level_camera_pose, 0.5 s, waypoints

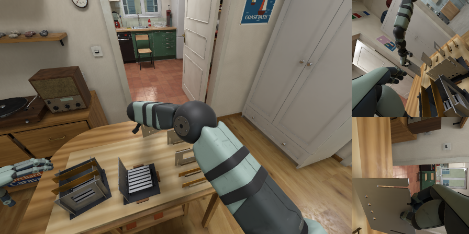R -118 461 554, 41 84 35, -59 -5 80, 0, tips 13 36 104, 21 44 105, 5 44 105, -8 35 47. L -410 411 190, 30 91 30, -64 42 -65, 81, tips 13 22 96, 18 -101 97, 3 -102 98, -10 -102 95. Base. Camera 644, 0 63 77, 100 0 0
R471615388541584535441495580000t500500500i500500500m500500500r500500500 L397603297530591530436542435081t500500500i500500500m500500500r500500500 B500500500

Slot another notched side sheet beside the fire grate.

R470615371526584547416496554000t506536476i494481490m498481488r500501500 L398603297529591530436542435081m500500499
